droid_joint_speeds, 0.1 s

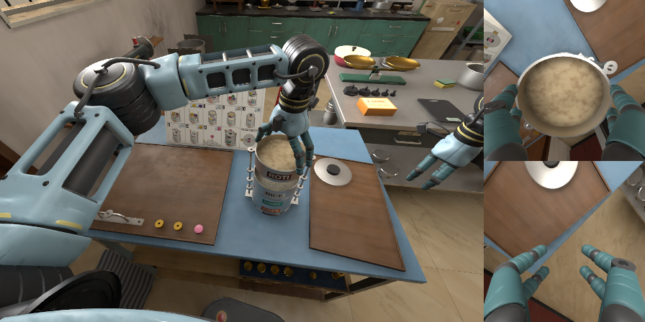R joints 99 52 -99 69 -84 89 -125, 563 -373 174, 0 0 -100, 79 -62 0, 49, tips 19 -32 131, 19 33 131, -19 32 131, -19 -32 131. L joints 102 15 -90 80 -80 95 -59, 490 13 235, 0 0 -100, -57 -82 -1, 112, tips 19 70 127, 19 -72 127, -19 -73 127, -19 72 127. Torso joints 663. Base. Head 16 48. Camera 131 20 581, 64 18 -75, 27 -96 0

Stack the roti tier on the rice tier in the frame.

[0.00, 0.00, 0.00, 0.00, 0.00, 0.00, 0.00, 0.56, 0.000, 0.000, 0.000, 0.000, 0.000, 0.000, 0.000, 0.000, 0.000, 0.000, 0.000, 0.000, -0.13, -0.01, -0.09, 0.04, -0.11, -0.15, 0.03, 0.00, 0.000, 0.000, 0.000, 0.000, 0.000, 0.000, 0.000, 0.000, 0.000, 0.000, 0.000, 0.000, 0.000, 0.000, 0.000, 0.00, 0.00, 0.00]
